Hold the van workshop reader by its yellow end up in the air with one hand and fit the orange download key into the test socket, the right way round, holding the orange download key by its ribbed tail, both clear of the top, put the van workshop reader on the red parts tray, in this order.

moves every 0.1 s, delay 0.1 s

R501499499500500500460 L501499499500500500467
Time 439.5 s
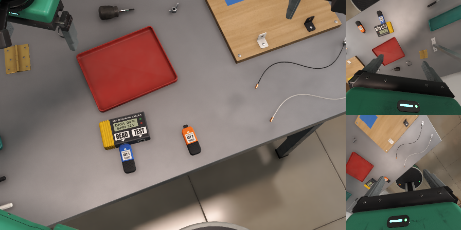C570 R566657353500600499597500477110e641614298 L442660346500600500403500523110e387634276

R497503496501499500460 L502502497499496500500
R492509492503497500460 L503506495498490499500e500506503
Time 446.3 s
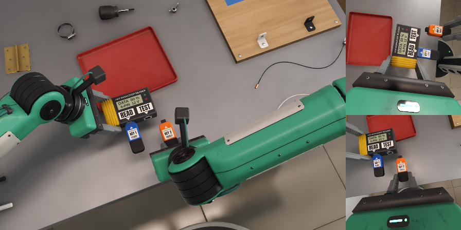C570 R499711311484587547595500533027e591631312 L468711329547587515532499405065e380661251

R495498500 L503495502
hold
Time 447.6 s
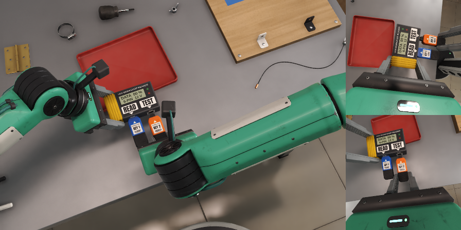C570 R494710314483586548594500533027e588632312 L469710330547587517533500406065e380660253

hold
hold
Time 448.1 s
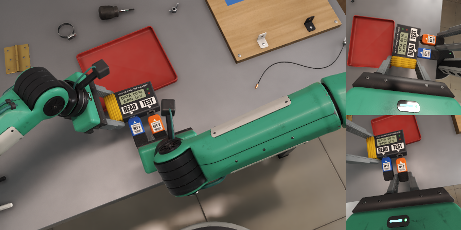C570 R493710315483586548594500533027e588632312 L469710330547587517533500406065e380660253

R500499501
R500499502
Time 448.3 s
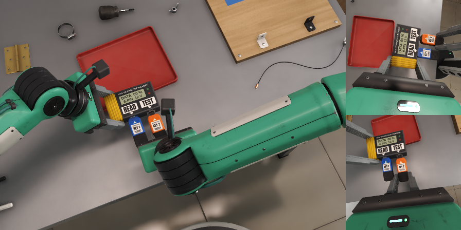C570 R493710315483586548594500533027e588632312 L469710330547587517533500406065e380660253

R500499504501499501500
R499499506501498501500
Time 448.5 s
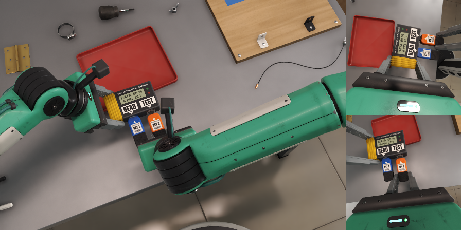C570 R493710316483586548594500533027e588632312 L469710331547587517534501406065e380660253

R499499507501498500500
R499499509502498500500
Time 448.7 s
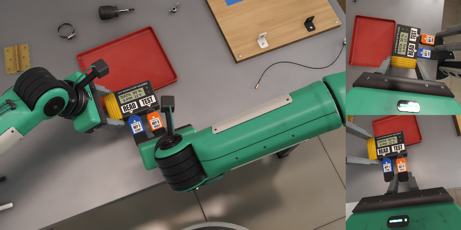C570 R493710317482586547594501535027e588632312 L469710331546587518535501406065e380660253

R499500510
R498499510502499501500 L503499495499503499500
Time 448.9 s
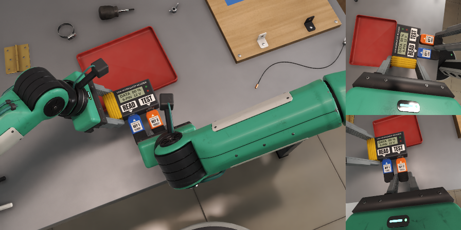C570 R493710318481586548593500536027e589632312 L469710331546587519536501407065e380660253

R499499508
hold
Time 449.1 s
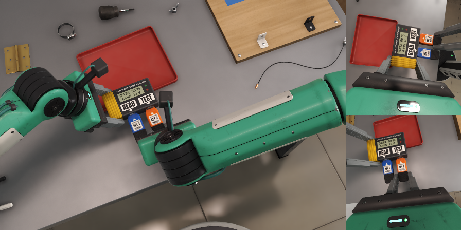C570 R492710319481586548593500537027e589632312 L469710331546587519536501407065e380660253

R500499504
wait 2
R501499500500502500500
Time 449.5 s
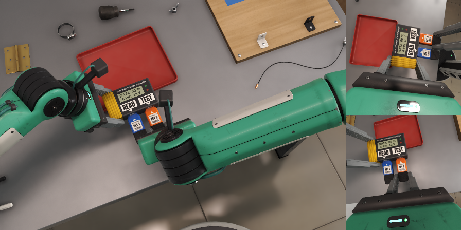C570 R492710319481586548593500537027e589632312 L469710331546587519537501407065e380660253

R502499496500504500500
R502499494500504500500
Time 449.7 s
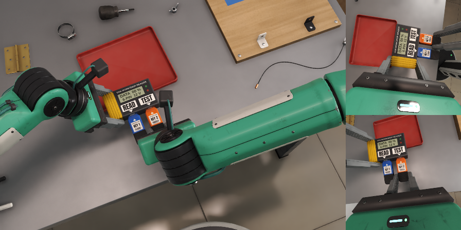C570 R492710319481586547593500536027e589632312 L469710331546587518536501407065e380660253

R502499494499503500500
R502498495
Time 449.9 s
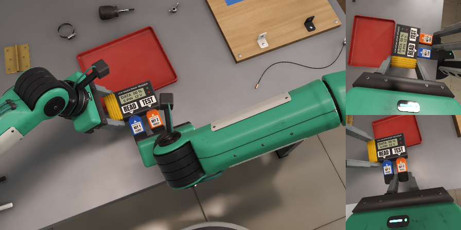C570 R493710317483586548594500534027e588632312 L469710330547587517534500406065e380660253

R502499497
hold
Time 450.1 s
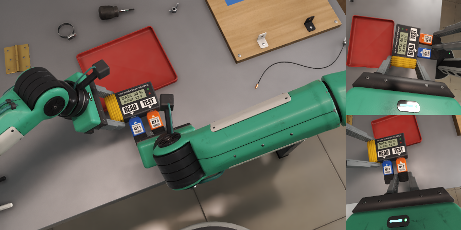C570 R493710317483586547594501533027e588632312 L470710330547587516533500405065e380660253

hold
R501499500501500500500
R501499501501499500500
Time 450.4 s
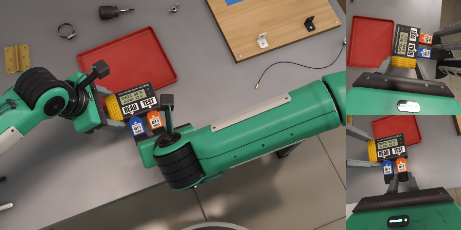C570 R493710317483586547594501533027e588632312 L469710330547587516533500405065e380660253

hold
R501498500500500500510
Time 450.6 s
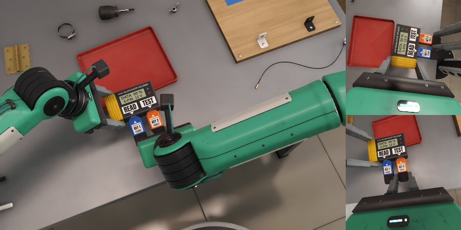C570 R493710317482586548594501534027e588632312 L469710330547587517533500406065e380660253

R501498499500501500503
hold
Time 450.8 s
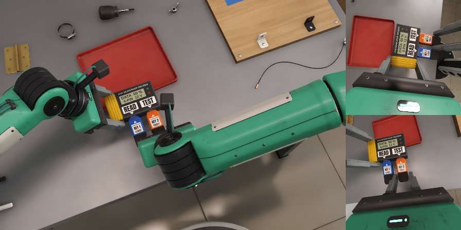C570 R493710317482586547594501534037e588632312 L469710330547587517533500406065e380660253

R502495496501500500500 L501498499
R503490493
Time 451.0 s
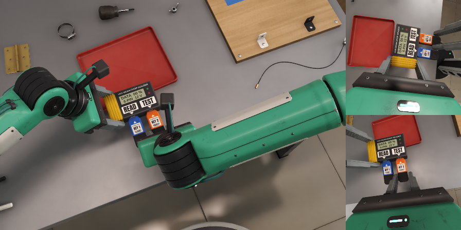C570 R493710317483586548594501534030e588632312 L469710330547587517533500406065e380660253

R505482489
R507477487
